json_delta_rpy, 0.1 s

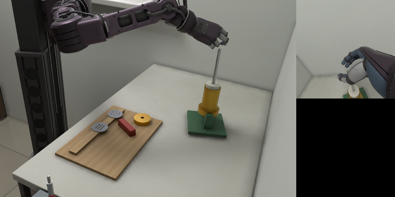R 573 -366 317, 55 59 -59, 75 -65 5, 24, tips 12 21 104, 20 58 105, 5 58 105, -8 34 55, -18 33 50. Base. Camera 335 -1200 569, 4 87 -49, 100 -1 6

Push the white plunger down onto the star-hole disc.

{"arm": {"position": {"x": -0.3, "y": 0.8, "z": -0.1}}}
